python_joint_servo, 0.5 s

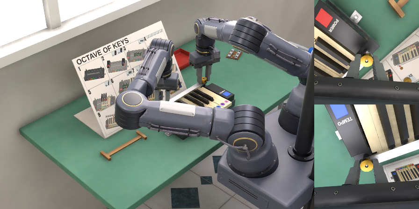R joints -65 73 -80 97 56 69 172, 465 -77 79, 0 0 -100, 28 96 0, 26. L joints 36 69 82 101 -80 96 -172, 465 147 79, 0 0 -100, 80 60 0, 24. Torso joints 469. Base. Camera -578 1160 1132, 59 -56 -59, -70 -72 -2
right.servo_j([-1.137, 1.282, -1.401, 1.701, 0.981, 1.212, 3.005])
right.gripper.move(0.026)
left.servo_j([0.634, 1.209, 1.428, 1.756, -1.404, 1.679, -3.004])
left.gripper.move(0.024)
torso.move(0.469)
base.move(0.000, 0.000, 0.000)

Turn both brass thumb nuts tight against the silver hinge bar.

right.servo_j([-1.136, 1.283, -1.403, 1.701, 0.982, 1.211, 3.014])
right.gripper.move(0.000)
left.servo_j([0.632, 1.197, 1.416, 1.756, -1.394, 1.672, -2.692])
left.gripper.move(0.039)
torso.move(0.468)
